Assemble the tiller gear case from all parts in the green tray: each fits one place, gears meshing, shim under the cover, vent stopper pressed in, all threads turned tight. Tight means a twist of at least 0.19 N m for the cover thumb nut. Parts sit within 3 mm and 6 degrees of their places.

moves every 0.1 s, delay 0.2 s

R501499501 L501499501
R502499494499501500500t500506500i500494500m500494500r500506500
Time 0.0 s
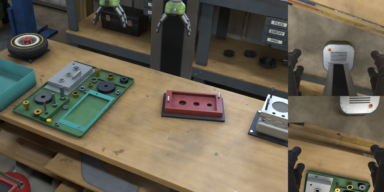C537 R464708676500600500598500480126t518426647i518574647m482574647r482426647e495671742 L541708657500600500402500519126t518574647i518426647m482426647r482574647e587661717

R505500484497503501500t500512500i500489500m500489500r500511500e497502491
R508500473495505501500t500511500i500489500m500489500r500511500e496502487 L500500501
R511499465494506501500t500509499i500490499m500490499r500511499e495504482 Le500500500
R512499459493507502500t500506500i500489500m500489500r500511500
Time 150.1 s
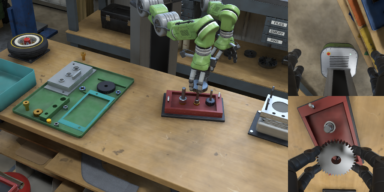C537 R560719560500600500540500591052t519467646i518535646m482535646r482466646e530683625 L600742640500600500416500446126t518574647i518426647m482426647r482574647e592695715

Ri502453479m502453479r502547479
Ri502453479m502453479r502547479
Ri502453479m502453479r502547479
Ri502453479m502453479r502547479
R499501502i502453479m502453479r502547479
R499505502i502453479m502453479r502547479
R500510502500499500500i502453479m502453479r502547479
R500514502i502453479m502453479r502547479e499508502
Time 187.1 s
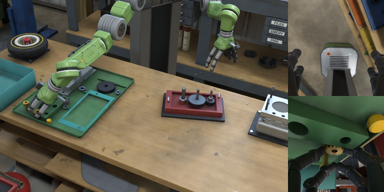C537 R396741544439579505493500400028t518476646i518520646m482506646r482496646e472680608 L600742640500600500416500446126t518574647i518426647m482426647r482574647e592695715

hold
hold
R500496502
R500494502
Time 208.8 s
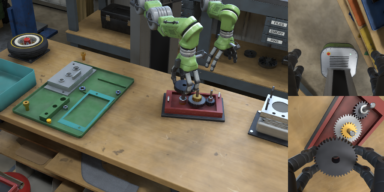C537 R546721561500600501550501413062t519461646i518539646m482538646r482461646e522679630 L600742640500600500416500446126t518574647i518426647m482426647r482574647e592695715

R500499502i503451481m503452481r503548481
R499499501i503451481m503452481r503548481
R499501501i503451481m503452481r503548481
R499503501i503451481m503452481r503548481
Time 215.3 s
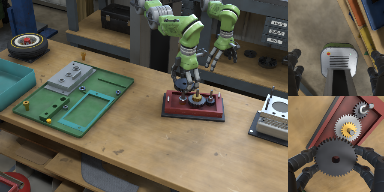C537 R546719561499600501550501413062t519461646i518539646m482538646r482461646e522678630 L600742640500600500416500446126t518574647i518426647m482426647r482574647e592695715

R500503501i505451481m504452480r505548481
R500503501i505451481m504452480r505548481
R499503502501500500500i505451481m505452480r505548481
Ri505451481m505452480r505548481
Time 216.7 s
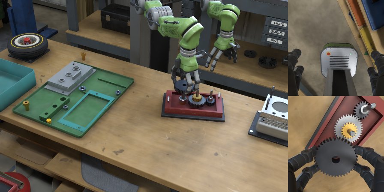C537 R546721561500600502550502413062t519461646i518539646m482538646r482461646e522679630 L600742640500600500416500446126t518574647i518426647m482426647r482574647e592695715

R498498501i505451481m505452480r505548481
R499498500t499534490i505451481m505452480r505548481
Ri505451481m505452480r505548481
R500498500i505451481m505452480r505548481
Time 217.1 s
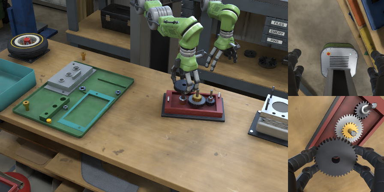C537 R546721561500600502550502413062t519461646i518539646m482538646r482461646e522679630 L600742640500600500416500446126t518574647i518426647m482426647r482574647e592695715

R501498500i505451481m505452480r505548481
Ri505451481m505452480r505548481
R501499502i505451481m505452480r505548481
R501499503i505451481m505452480r505548481
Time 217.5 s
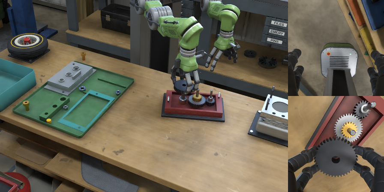C537 R546721561500600502550502413062t518461646i518539646m482538646r482461646e522679630 L600742640500600500416500446126t518574647i518426647m482426647r482574647e592695715

Ri505451481m505452480r505548481
R500499502i505451481m505452480r505548481
R499499501i505451481m505452480r505548481
R499501501i505451481m505452480r505548481
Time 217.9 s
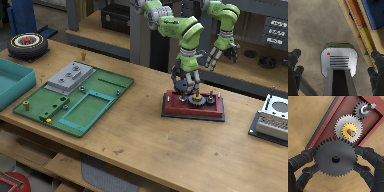C537 R546721561500600502550502413062t518461646i518539646m482538646r482461646e522679630 L600742640500600500416500446126t518574647i518426647m482426647r482574647e592695715

R499502501i505451481m505452480r505548481
Ri505451481m505452480r505548481
Ri505451481m505452480r505548481
R500503501i505451481m505452480r505548481
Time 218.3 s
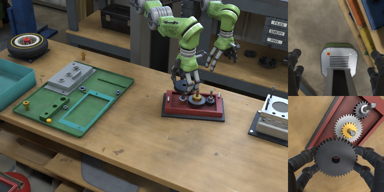C537 R546721561500600501550501413062t518461646i518539646m482538646r482461646e522679630 L600742640500600500416500446126t518574647i518426647m482426647r482574647e592695715

Ri505451481m505452480r505548481
Ri505451481m505452480r505548481
R499502502i505451481m505452480r505548481
R499497502i505451481m505452480r505548481
R500492502i505451481m505452480r505548481
R500490501i505451481m505452480r505548481
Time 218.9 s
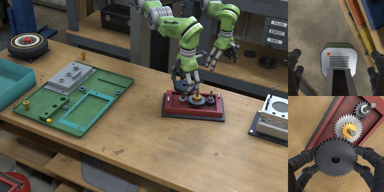C537 R546721561500600501550501413062t518461646i518539646m482538646r482461646e522679630 L600742640500600500416500446126t518574647i518426647m482426647r482574647e592695715

R500490501i505451481m505452480r505548481
Ri505451481m505452480r505548481
Ri505451481m505452480r505548481
R500497501i505451481m505452480r505548481
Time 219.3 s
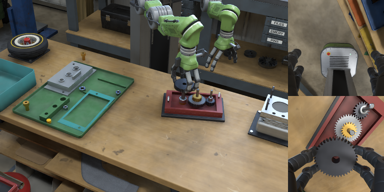C537 R546719561500600502550502413062t518461646i518539646m482538646r482461646e522678630 L600742640500600500416500446126t518574647i518426647m482426647r482574647e592695715

Ri505451481m505452480r505548481
Ri505451481m505452480r505548481
R500499502i505451481m505452480r505548481
R500502502i505451481m505452480r505548481
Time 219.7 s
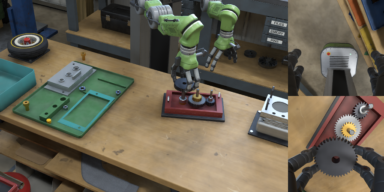C537 R546719561500600502550502413062t518461646i518539646m482538646r482461646e522678630 L600742640500600500416500446126t518574647i518426647m482426647r482574647e592695715

R500504502i505451481m505452480r505548481
R500503502i505451481m505452480r505548481
R500503502i505451481m505452480r505548481
R501503501i505451481m505452480r505548481
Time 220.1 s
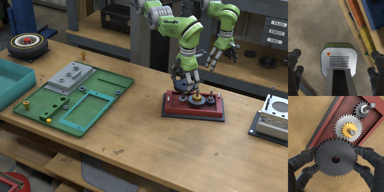C537 R546720561500600502550502413062t518461646i518539646m482538646r482461646e522679630 L600742640500600500416500446126t518574647i518426647m482426647r482574647e592695715

Ri505451481m505452480r505548481e500501499
Ri505451481m505452480r505548481
R499503501500501500500i505451481m505452480r505548481
Ri505451481m505452480r505548481
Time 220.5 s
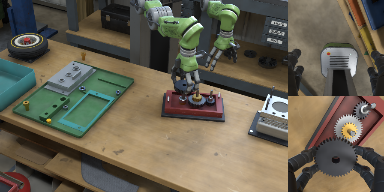C537 R546721561500600501550501413062t518461646i518539646m482538646r482461646e522679630 L600742640500600500416500446126t518574647i518426647m482426647r482574647e592695715

Ri505451481m505452480r505548481
R500502502i505451481m505452480r505548481
R501500502i505451481m505452480r505548481
R501498502i505451481m505452480r505548481
R500498502i505451481m505452480r505548481
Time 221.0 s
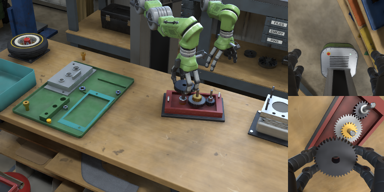C537 R546721561500600501549501413062t518461646i518539646m482538646r482461646e522679630 L600742640500600500416500446126t518574647i518426647m482426647r482574647e592695715

R499498503i505451481m505452480r505548481
R498498502i505451481m505452480r505548481
Ri505451481m505452480r505548481
R499498500i505451481m505452480r505548481
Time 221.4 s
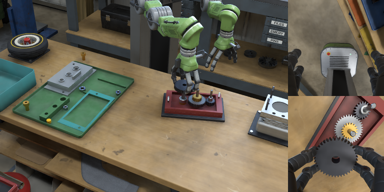C537 R546721561500600502549501413062t518461646i518539646m482538646r482461646e522679630 L600742640500600500416500446126t518574647i518426647m482426647r482574647e592695715

Ri505451481m505452480r505548481
R500498500i505451481m505452480r505548481
R501498500i505451481m505452480r505548481
Ri505451481m505452480r505548481
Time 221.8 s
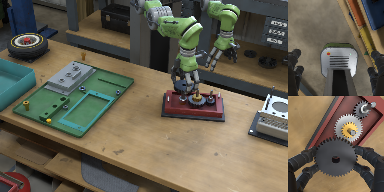C537 R546721561500600502549501413062t518461646i518539646m482538646r482461646e522679630 L600742640500600500416500446126t518574647i518426647m482426647r482574647e592695715

R501499502i505451481m505452480r505548481
Ri505451481m505452480r505548481
R501499503i505451481m505452480r505548481
R500499502i505451481m505452480r505548481
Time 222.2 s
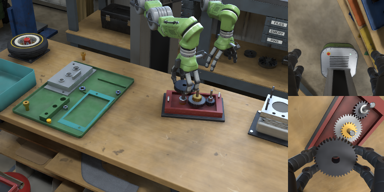C537 R546721561500600501549501413062t518461646i518539646m482538646r482461646e522679630 L600742640500600500416500446126t518574647i518426647m482426647r482574647e592695715

R499499501i505451481m505452480r505548481
R499501501i505451481m505452480r505548481
R500503501i505451481m505452480r505548481
Ri505451481m505452480r505548481
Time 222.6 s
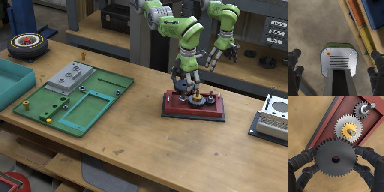C537 R546721561500600501549501413062t518461646i518539646m482538646r482461646e522679630 L600742640500600500416500446126t518574647i518426647m482426647r482574647e592695715

Ri505451481m505452480r505548481
Ri505451481m505452480r505548481
Ri506451481m505452480r505548481
R499502502i506451481m505452480r505548481
R499497502i506451481m505452480r505548481
R499493501i506451481m505452480r505548481
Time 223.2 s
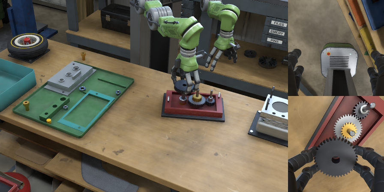C537 R546721561500600501549501413062t518461646i518539646m482538646r482461646e522680630 L600742640500600500416500446126t518574647i518426647m482426647r482574647e592695715

R500490501i506451481m505452480r506548481
R500490501i506451481m505452480r506548481
R500493502i506451481m505452480r506548481
Ri506451481m505452480r506548481
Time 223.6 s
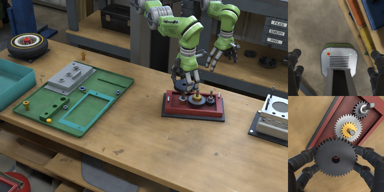C537 R546720561500600502549502413062t518461646i518539646m482538646r482461646e522678630 L600742640500600500416500446126t518574647i518426647m482426647r482574647e592695715

Ri506451481m505452480r506548481
Ri506451481m505452480r506548481
Ri506451481m505452480r506548481
R502497502i506451481m506452480r506548481
R503497504i506451481m506452480r506548481
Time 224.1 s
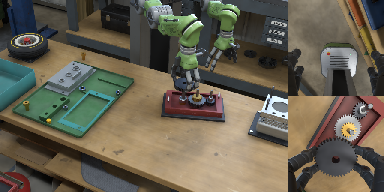C537 R546719561500600502549501413062t518461646i518539646m482538646r482461646e522678630 L600742640500600500416500446126t518574647i518426647m482426647r482574647e592695715

Ri506451481m506452480r506548481
Ri506451481m506452480r506548481
Ri506451481m506452480r506548481
Ri506451481m506452480r506548481
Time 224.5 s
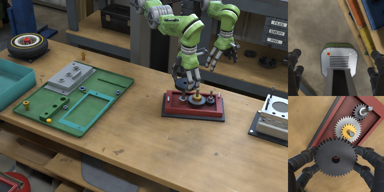C537 R547719561500600501549501413062t518461646i518539646m482538646r482461646e522678630 L600742640500600500416500446126t518574647i518426647m482426647r482574647e592695715

Ri506451481m506452480r506548481
R500499501i506451481m506452480r506548481
R499501501500499500500i506451481m506452480r506548481
R499502501i506451481m506452480r506548481
R499501501i506451481m506452480r506548481
R500501502i506451481m506452480r506548481
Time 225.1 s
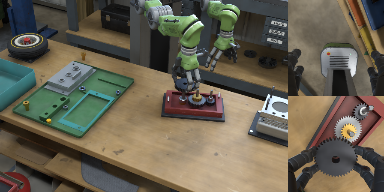C537 R547719561500600502550501413062t518461646i518539646m482538646r482461646e522678630 L600742640500600500416500446126t518574647i518426647m482426647r482574647e592695715

R500501502i506451481m506452480r506548481
R500502502i506451481m506452480r506548481
R500502501i506451481m506452480r506548481
Ri506451481m506452480r506548481
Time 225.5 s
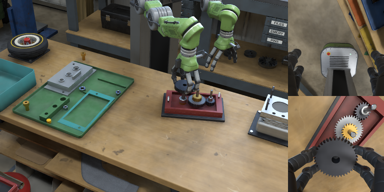C537 R547721561500600502550502413062t518461646i518539646m482538646r482461646e522680630 L600742640500600500416500446126t518574647i518426647m482426647r482574647e592695715

Ri506451481m506452480r506548481
Ri506451481m506452480r506548481
Ri506451481m506452480r506548481
R500499502i506451481m506452480r506548481
R499504501i506451481m506452480r506548481
R499509500i506451481m506452480r506548481
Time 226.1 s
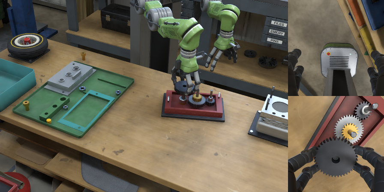C537 R547722561500600502550501413062t518461646i518539646m482538646r482461646e522680630 L600742640500600500416500446126t518574647i518426647m482426647r482574647e592695715

R499511500i506451481m506452480r506548481
R500510501i506451481m506452480r506548481
R499508502i506451481m506452480r506548481
R500505502i506451481m506452480r506548481
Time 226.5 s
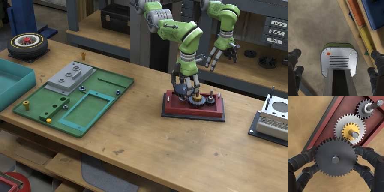C537 R546726561500600502550502413062t518461646i518539646m482538646r482461646e522683630 L600742640500600500416500446126t518574647i518426647m482426647r482574647e592695715

R500504502i506451481m506452480r506548481
R500503501i506451481m506452480r506548481
R500501501i506451481m506452480r506548481
R500499501i506451481m506452480r506548481
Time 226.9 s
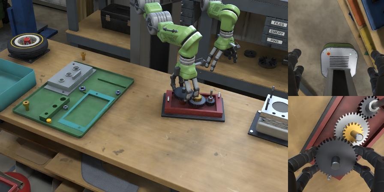C537 R546730561500600502550502413062t518461646i518539646m482538646r482461646e522686631 L600742640500600500416500446126t518574647i518426647m482426647r482574647e592695715

Ri506451481m506452480r506548481
Ri506451481m506452480r506548481
Ri506451481m506452480r506548481
R500500501i506451481m506452480r506548481
R500502501i506451481m506452480r506548481
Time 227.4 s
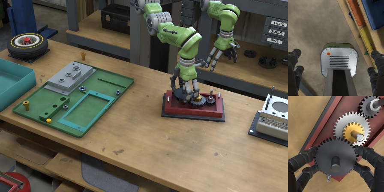C537 R546731561500600502550502413062t518461646i518539646m482538646r482461646e522686631 L600742640500600500416500446126t518574647i518426647m482426647r482574647e592695715

R500503502i506451481m506452480r506548481
R500503502t499526494i503462488m503462487r503538488
Rt499509499i502486498m502486498r502514498
R500498501t500499500i500501500m500500501r500499500
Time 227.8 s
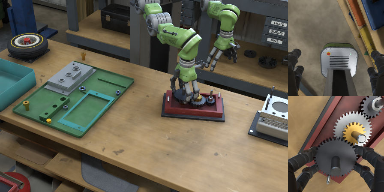C537 R546733561500600502550502413062t518460646i518539646m482538646r482461646e522687631 L600742640500600500416500446126t518574647i518426647m482426647r482574647e592695715

Rt500499500i500501500m500501500r500499500
Rt500499500i500501500m500501500r500499500
Rt500499500i500501500m500502500r500499500
Rt500495500i500505500m500506500r500495500
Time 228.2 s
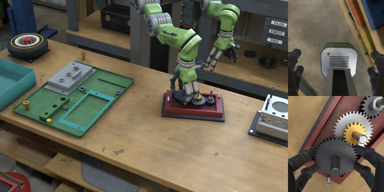C537 R546733561500600501550501413068t518458646i518541646m482541647r482459646e522688631 L600742640500600500416500446126t518574647i518426647m482426647r482574647e592695715

Rt500492500i500509500m500509500r500491500
Rt500494500i500507500m500507500r500493500
Rt500498500
Rm500501500r500499500
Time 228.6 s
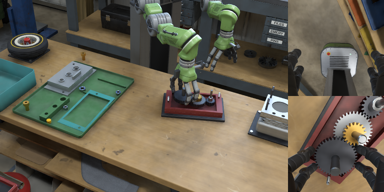C537 R546733561500600501550501413080t518452647i518547647m482547647r482453646e522687631 L600742640500600500416500446126t518574647i518426647m482426647r482574647e592695715

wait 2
Rt500499500i500501500m500501500r500499500
Rt500492501i500507501m500507501r500493501
Rt500486502i500516501m500516501r500484501
Rt500478500i500521500m500521500r500479500
Rt500485500i500518499m500518499r500482499
Rt500490499i500510499r500490499
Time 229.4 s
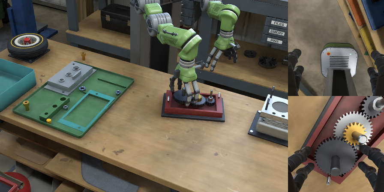C537 R546733561500600502550501413097t518443648i518556648m482556648r482444647e522688631 L600742640500600500416500446126t518574647i518426647m482426647r482574647e592695715

Rt500495499
Rt500498499
hold
R497494501t500507500i500494500m500494500r500506500
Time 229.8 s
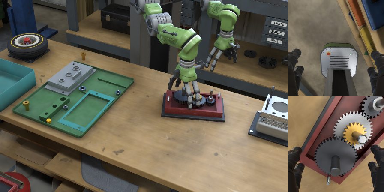C537 R546733561500600502550501413126t518427647i518574647m482574647r482426647e522688631 L600742640500600500416500446126t518574647i518426647m482426647r482574647e592695715

R491485501500499500500t500512500i500489500m500489500r500511500
R480483502500497500500t500512500i500489500m500489500r500511500
R466488503500495500500t500509500i500489500m500490500r500511500
R455495504501493500500t500506500i500489500m500489500r500511500
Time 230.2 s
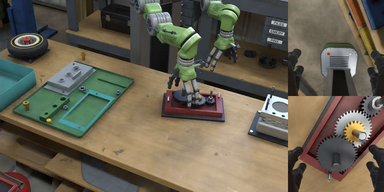C537 R546732561500600502550501413125t518430647i518570647m482570647r482430647e521686631 L600742640500600500416500446126t518574647i518426647m482426647r482574647e592695715

R448498503501492499500t500505500i500489500m500489500r500511500
R445499503501491500500t500505500i500489500m500489500r500511500
R444499503500491500500t500506500i500489499m500489500r500511499
R445499504500491500500t500507499i500489494m500489495r500511494
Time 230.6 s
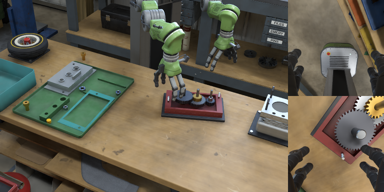C537 R528727563501600502558501419095t518443647i518554647m482555647r482446647e514684635 L600742640500600500416500446126t518574647i518426647m482426647r482574647e592695715

R445500504501492500500t500508499i500489489m500489490r500512489
R445500504501492500500t500509498i500488485m500488485r500513485
R445499504500492500500t500509495i500489489m500489488r500511489
R445499504500491501500t500509492i500489494m500489493r500510494
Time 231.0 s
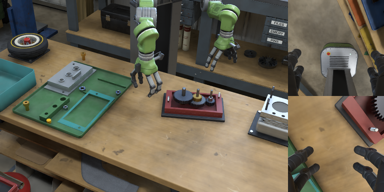C537 R505727564502600502568500427072t518451646i518539642m482540643r482461641e506683638 L600742640500600500416500446126t518574647i518426647m482426647r482574647e592695715

R445499504501491501500t500509488i500490498m500490497r500510498
R445499504501492500500t500511489i500488499m500489499r500512499
R444499505500492500500t500509493i500493500m500489500r500510500
R445499505500492501500t500508497i500495500m500495500r500505500
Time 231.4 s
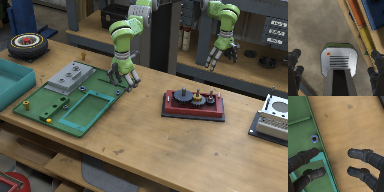C537 R485728566502600503576500435050t518462640i518527631m482528631r482473631e499681637 L600742640500600500416500446126t518574647i518426647m482426647r482574647e592695715

R446498505500491501500t500508499i500496500m500496500r500503500
R446501504500491501500t500509500
R447507504500492500500t500502499i500497499m500497499r500503499
R458515504500494500500t500507496i500488494m500487494r500512494
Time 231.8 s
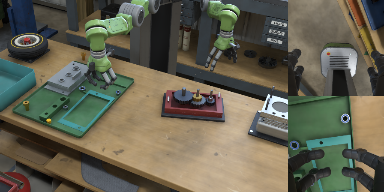C537 R458727569503600504584500446027t518475631i518518631m482518631r482483630e490678635 L600742640500600500416500446126t518574647i518426647m482426647r482574647e592695715

R475524503t500504500i500500501m500499500r500500501
R491526502500499501500t500505499i500496498m500496498r500504498
R499520501t500502502i500506503m500506503r500494503
R501511501t500501501
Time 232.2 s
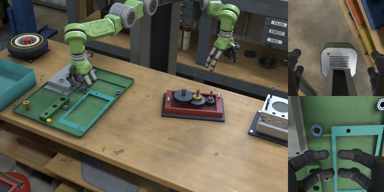C537 R441734570503600505588500453011t518483628i518510628m482509628r482490628e481679632 L600742640500600500416500446126t518574647i518426647m482426647r482574647e592695715

R501505502i500504502
hold
hold
hold
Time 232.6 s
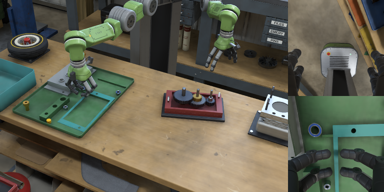C537 R441740571503600505589500453015t518484630i518515630m482515630r482485630e481682632 L600742640500600500416500446126t518574647i518426647m482426647r482574647e592695715

R501503500
R501508500499499500500
R500510501
R500510502499500500500
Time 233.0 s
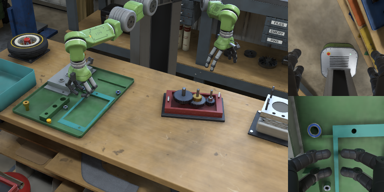C537 R441741571502600505588500453015t518484630i518515630m482515630r482484630e481682632 L600742640500600500416500446126t518574647i518426647m482426647r482574647e592695715

R500509501
R501509501
R500506501
R500504501
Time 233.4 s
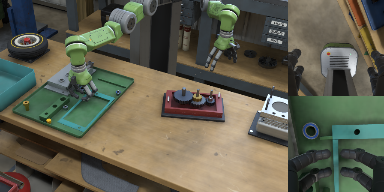C537 R441746570502600504589500454015t518484630i518515630m482515630r482484630e481685632 L600742640500600500416500446126t518574647i518426647m482426647r482574647e592695715

R500502502
hold
hold
Rt500504500i500497500m500497500r500503500
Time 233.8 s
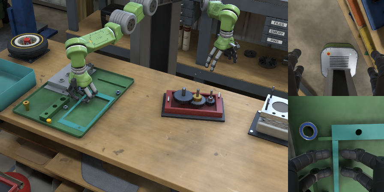C537 R441748570502600504589500454015t518484630i518515630m482515630r482484630e481686632 L600742640500600500416500446126t518574647i518426647m482426647r482574647e592695715

Rt500506500i500495500m500495500r500505500
hold
Rt500504500i500495500m500495500r500505500
Rt500498500i500498500m500498500r500505500
Ri500501500m500501500r500502500
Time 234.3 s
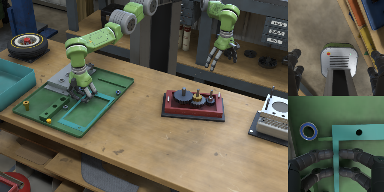C537 R440748571502600504589500454007t518489630i518512631m482512631r482488630e482686632 L600742640500600500416500446126t518574647i518426647m482426647r482574647e592695715

Rt500501499i500497498m500497498r500503498
Rt500504498i500494497m500494497r500505497
Rm500494497
Rt500502499r500505497
